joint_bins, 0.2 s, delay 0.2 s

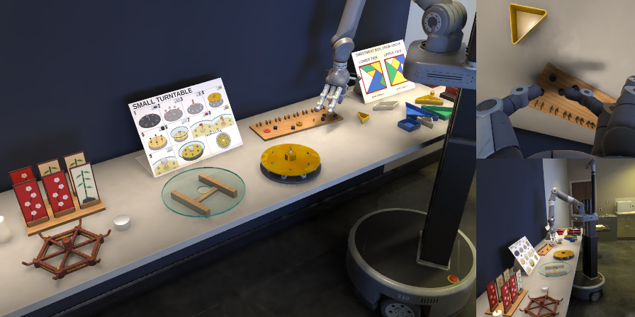R joints 36 51 20 125 -71 16 -37, 443 -100 79, 1 5 -100, 24 97 5, 40, tips 0 -38 163, 30 125 157, 0 25 160, -30 120 161. Torso joints 950. Base. Camera 79 1804 972, 35 -77 -53, -92 -40 -4

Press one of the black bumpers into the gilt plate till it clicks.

129 128 128 128 128 128 128 49 128 131 128 128 128 128 128 128 128 128 128 128 128 128 128 128
